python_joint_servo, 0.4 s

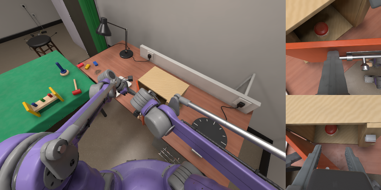R joints -33 -19 106 -35 68 90, 364 -76 289, 54 -25 -81, -68 -69 -24, 46. L joints -3 8 117 35 78 98, 439 13 228, 10 -58 -81, -98 -17 0, 0. Torso joints 321. Camera 28 -4 819, 57 -4 -82, -6 -100 0
right.servo_j([-0.577, -0.332, 1.845, -0.618, 1.190, 1.571])
right.gripper.move(0.046)
left.servo_j([-0.060, 0.139, 2.047, 0.618, 1.362, 1.710])
left.gripper.move(0.000)
torso.move(0.321)

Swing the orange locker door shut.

left.servo_j([-0.159, 0.171, 2.039, 0.598, 1.306, 1.792])
